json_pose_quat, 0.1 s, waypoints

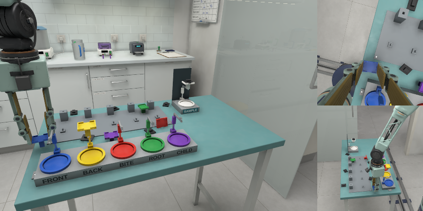R 491 -189 57, 0 1 -100, 12 -99 -1, 46. Base. Camera -153 -353 411, 85 -33 -41, -35 -94 2
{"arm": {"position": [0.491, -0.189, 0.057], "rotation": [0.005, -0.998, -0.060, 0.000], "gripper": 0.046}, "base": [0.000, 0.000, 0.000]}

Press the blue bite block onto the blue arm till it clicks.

{"arm": {"position": [0.492, -0.189, 0.082], "rotation": [0.004, -0.998, -0.060, -0.001], "gripper": 0.038}, "base": [0.000, -0.001, 0.000]}
